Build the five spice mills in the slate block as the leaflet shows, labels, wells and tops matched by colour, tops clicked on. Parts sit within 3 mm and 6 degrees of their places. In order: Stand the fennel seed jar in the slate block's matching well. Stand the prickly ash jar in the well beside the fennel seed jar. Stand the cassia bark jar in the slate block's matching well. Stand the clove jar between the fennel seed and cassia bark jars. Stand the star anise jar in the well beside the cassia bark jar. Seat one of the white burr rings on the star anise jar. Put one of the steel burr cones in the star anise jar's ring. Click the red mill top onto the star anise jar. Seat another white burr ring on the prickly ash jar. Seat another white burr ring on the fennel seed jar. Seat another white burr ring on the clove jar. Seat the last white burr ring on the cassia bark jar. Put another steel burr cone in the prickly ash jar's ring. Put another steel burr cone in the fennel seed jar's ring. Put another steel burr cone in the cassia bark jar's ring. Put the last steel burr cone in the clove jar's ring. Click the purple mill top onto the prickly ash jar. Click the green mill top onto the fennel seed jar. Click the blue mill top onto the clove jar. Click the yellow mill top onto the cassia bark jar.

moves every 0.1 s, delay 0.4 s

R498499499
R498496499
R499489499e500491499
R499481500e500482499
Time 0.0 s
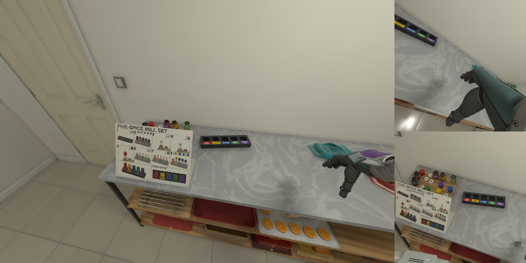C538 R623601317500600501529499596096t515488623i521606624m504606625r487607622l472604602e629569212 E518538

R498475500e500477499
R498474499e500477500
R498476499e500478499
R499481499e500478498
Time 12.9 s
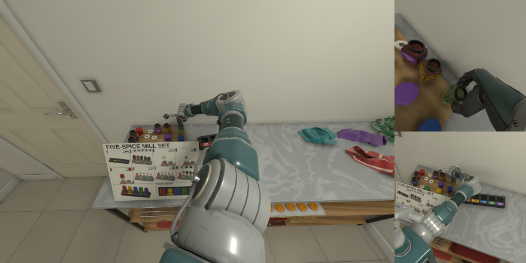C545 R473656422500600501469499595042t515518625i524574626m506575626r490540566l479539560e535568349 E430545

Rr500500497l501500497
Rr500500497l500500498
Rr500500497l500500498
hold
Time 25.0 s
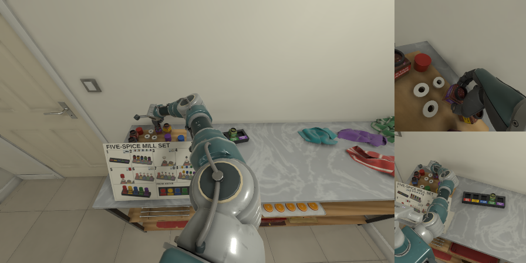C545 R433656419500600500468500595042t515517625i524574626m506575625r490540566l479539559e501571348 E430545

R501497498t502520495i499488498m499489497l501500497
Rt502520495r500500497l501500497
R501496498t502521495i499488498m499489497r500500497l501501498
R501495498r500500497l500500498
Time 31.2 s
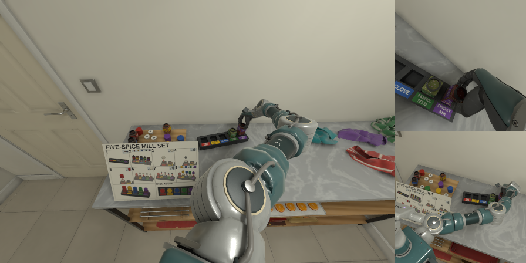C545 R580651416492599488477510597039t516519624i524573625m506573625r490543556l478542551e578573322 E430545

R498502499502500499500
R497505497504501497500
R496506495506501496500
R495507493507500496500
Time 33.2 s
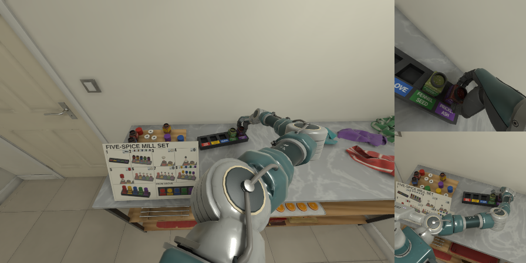C544 R579657414499600501477499597044t515516624i524575625m507575625r490543556l478542551e583574315 E430545

R474472500500499500500l500499504e499470509
R459480502500498500500r500500504l500500502e493472515
R448490502500497500500l501500502e488478520
R444495502499497500500r500500502
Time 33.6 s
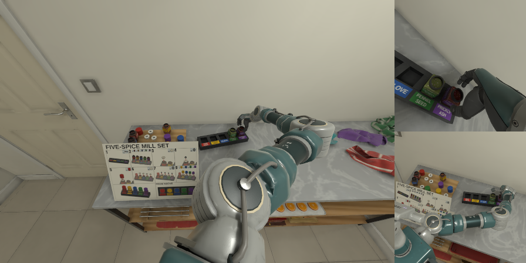C544 R575647414500600501477498597056t515511624i524582625m507582625r490540562l478539556e585567315 E430545

R444495502500497500500l500500502
R445495502500498500500
R445496501500498500500l500500501
R444497501500497500500
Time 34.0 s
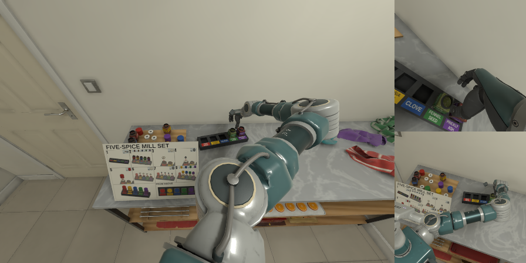C545 R555643415500600501473499596056t515511624i524582625m507582625r490540565l479539558e581554321 E430545

R444497501500497500500e479500518
R444497501500498500500e481507516
R444497501
R445498501500505500500
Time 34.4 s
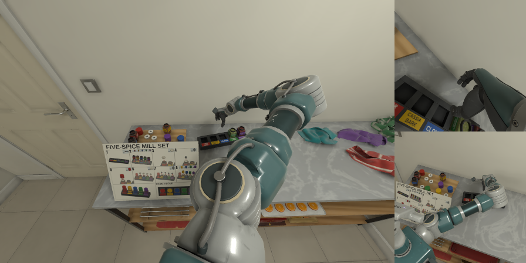C545 R534642416500600501469499595056t515511624i524582625m507582625r490540566l478539559e571546331 E430545

R445499501500512500500
R444499502501517500500
R445499503501518500500
R446501502501518500500
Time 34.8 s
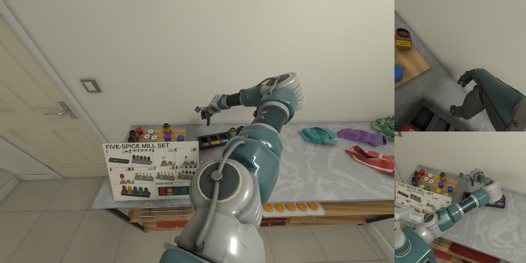C545 R511640417500600500470500595056t515511624i524582625m507582625r490540566l478539559e563549338 E430545

R446502502501518500500
R445501502501518500500
R446501501500518499500
R447502501500518500500e437513510
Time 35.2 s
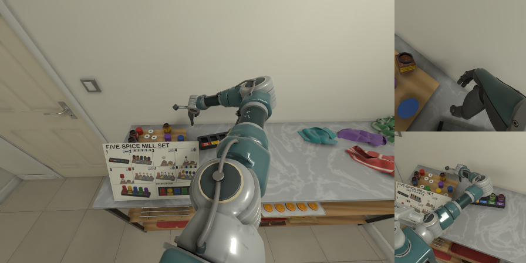C545 R484641418499600501498499600056t515511624i524582625m507582625r490540566l478539559e548555346 E430545

R449502501501518500500
R459500501501516500500
R472502499500513499500
R481505500500508500500
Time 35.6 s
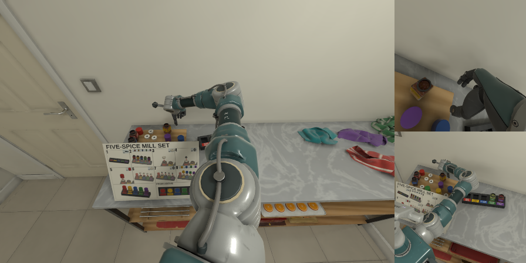C545 R461642419500600500525500597056t515511624i524582625m507582625r490540566l478539559e524562351 E430545

R486508499
R493506498
R498501498
R500499499
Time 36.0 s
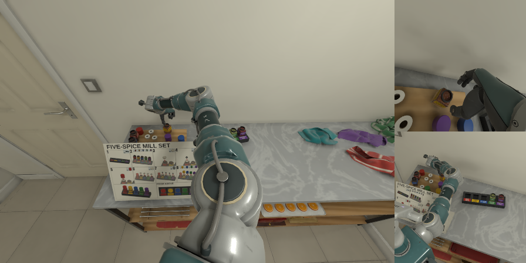C545 R449644420500600500540500592056t515511624i524582625m507582625r490540566l478539559e505566350 E430545

hold
hold
hold
hold
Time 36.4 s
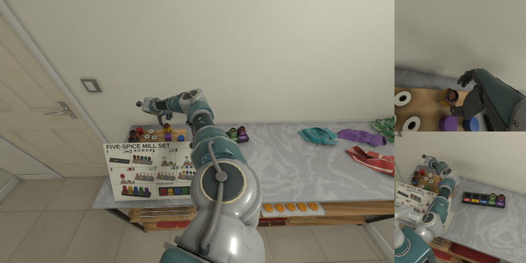C545 R448645420500600500540500592056t515511624i524582625m507582625r490540566l478539559e502567349 E430545

R502498498
R504498498
hold
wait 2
R501507498500501500500
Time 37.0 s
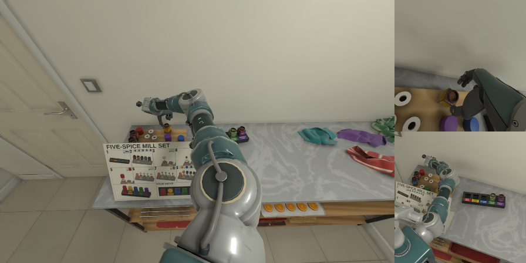C545 R449645420500600501540499592056t515511624i524582625m507582625r490540566l478539559e502567350 E430545

R502514498499502500500
R502519498499502500500
R501519498
R501517498
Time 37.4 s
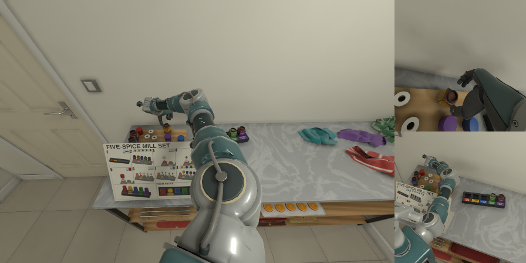C545 R449647420500600500541500591056t515511624i524582625m507582625r490540566l478539559e502568349 E430545

R501513498
R501507498
hold
hold
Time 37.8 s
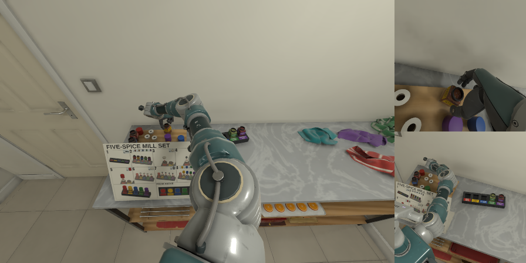C545 R449656420500600499542500591056t515511624i524582625m507582625r490540566l478539559e498572348 E430545

R502499498t500503500i500497500m500497500
R501500499t500505500i500495500m500495500
Rt500505500i500495500m500495500
Rt500505500i500495500m500495500
Rt500504500i500495500m500495500
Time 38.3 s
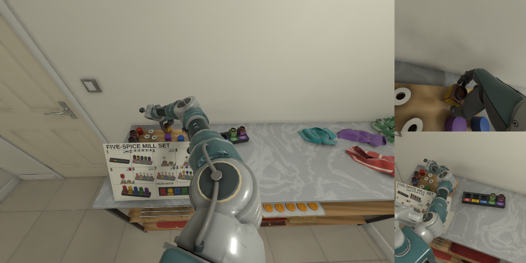C545 R449657420500600500542500591053t515512624i524581626m507581625r490540566l478539559e497573347 E430545

Rt500504500i500494500m500495500
Rt500499500i500495500m500498500
R501498498t500504499i500498499m500498499
R501497497t500513498i499495499m500495498r500500498l500501498
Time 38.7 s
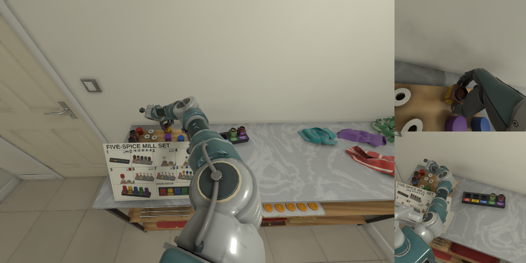C545 R449657420500600499542500591042t515517624i524574626m507575626r490540566l478539559e497574347 E430545

Rt501522496i499492498m499491497r500500497l501500497
R502496498t502522496i499490498m499490497r500500497l501501497
R502495499t502522496i499488498m499489497r500500497l501501498
R501493498t502521495r500500497l500500498
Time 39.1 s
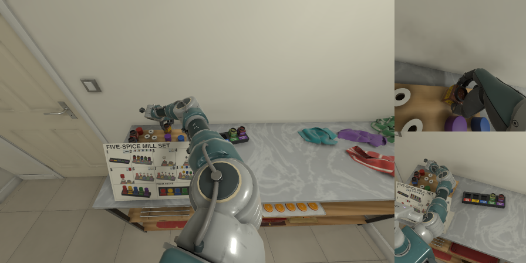C545 R449657420500600499542500591040t515518624i524573625m507573625r490540565l478539559e497574347 E430545

R500485498r500500497l500500498
R501475498m500489497r500500497l500500498
R507467497
R515466495500499501500r500501497l500501498e526480507
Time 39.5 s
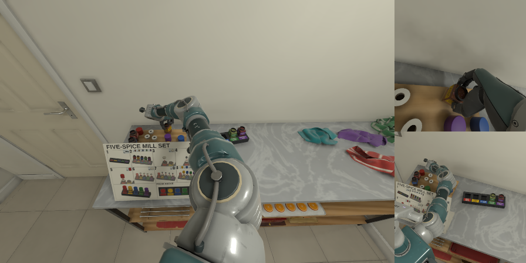C545 R449656420500600500542500591039t515519624i524573626m506573625r490540561l479540555e498573347 E430545

R528475493497495501500
R541487490494490501500
R551494489492487501500t501522495r499501499l500501499
R555495488492487502500
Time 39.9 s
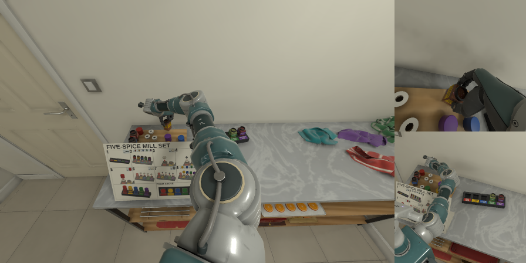C545 R452644419500600500542500591039t515519624i524572626m506573625r490540558l479540553e506566350 E430545

R556497487492487502500
R556498487492487501500r500502499
R555499487495487502500
R555500487497488503500e547487482
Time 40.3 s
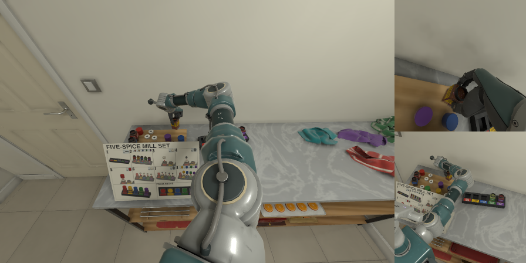C545 R471641415499599490526510596039t515519624i524572626m506573625r490542556l478542551e530560350 E430545

R557502486500488504500e546489478
R556503486502488506500
R557504486502489506500
R555505486502489505500
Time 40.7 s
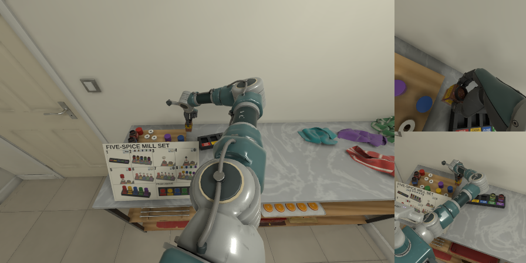C545 R495641411499598482507518598039t515519624i524572626m506573625r490543556l478542551e552554344 E430545

R548505488503489505500e527494477
R539506489503489505500e522500480
R528508492502493504500
R518510494
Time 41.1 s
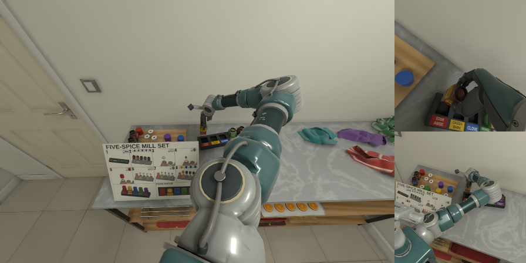C545 R518643406494599485488514598039t515519624i524572626m506573625r490543556l478542551e569548333 E430545

R508507497
hold
hold
hold
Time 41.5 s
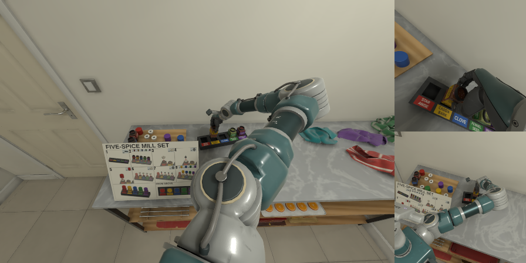C544 R532646403490599488478510597039t515519624i524572626m506573625r490543556l478542551e575548327 E430545

hold
hold
R498499498
R497499498
hold
